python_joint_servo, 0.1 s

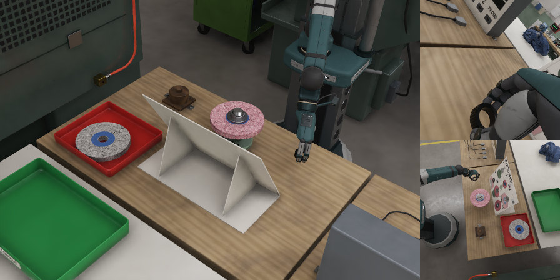R joints -23 41 70 32 0, 704 292 64, 0 0 -100, 92 40 0, 39, tips 15 18 124, 22 72 125, 4 73 125. Torso joints 471. Base. Camera 1902 752 1180, -62 -43 -65, -59 81 4
arm.servo_j([-0.404, 0.712, 1.230, 0.556, -0.004])
arm.gripper.move(0.039)
arm.move_thumb(0.015, 0.018, 0.124)
arm.move_index(0.022, 0.072, 0.125)
arm.move_middle(0.004, 0.073, 0.125)
torso.move(0.471)
base.move(0.000, 0.000, 0.000)

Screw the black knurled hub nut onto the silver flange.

arm.servo_j([-0.400, 0.671, 1.151, 0.676, 0.000])
arm.gripper.move(0.024)
arm.move_thumb(0.017, 0.039, 0.120)
arm.move_index(0.021, 0.060, 0.122)
arm.move_middle(0.004, 0.065, 0.123)
